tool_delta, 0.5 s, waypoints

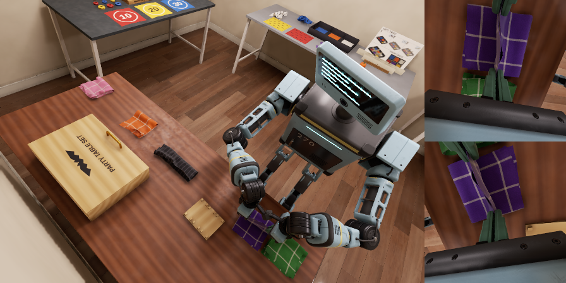R 331 925 374, 20 98 -7, -64 7 -76, 2. L 423 924 316, -12 97 20, 64 -8 76, 2. Base. Camera 1005, 15 76 63, 98 -19 0

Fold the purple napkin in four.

R499522514512500502498 L495480514488500497498 B500500500
